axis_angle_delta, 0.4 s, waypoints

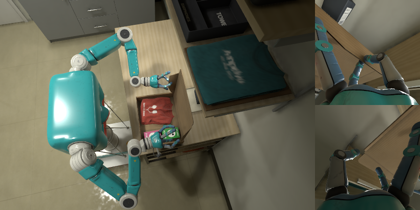R 509 -246 307, 99 13 -1, -13 99 -1, 58, tips 0 -32 123, 98 0 106, 0 40 123, -98 0 106. L 564 108 228, 99 -15 -1, 15 99 -1, 0, tips 0 -3 116, 98 0 106, 0 -12 123, -98 0 106. Base. Camera 376 -457 1226, 7 39 -92, 98 -19 0

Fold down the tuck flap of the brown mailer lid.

right position: 0.0 0.2 2.5; rotation: -0.95 0.14 0.28 10.7; gripper: 5.8; thumb: 0.0 -0.1 0.1; index: 0.0 0.0 0.0; middle: 0.0 0.0 0.1; ring: 0.0 0.0 -0.1
left position: 0.0 0.0 0.0; rotation: 0.08 0.23 0.97 0.2; thumb: 0.0 -1.3 -1.1; index: 0.0 0.0 0.0; middle: 0.0 2.1 -1.2; ring: 0.0 0.0 0.0
base: 0.0 0.0 0.0
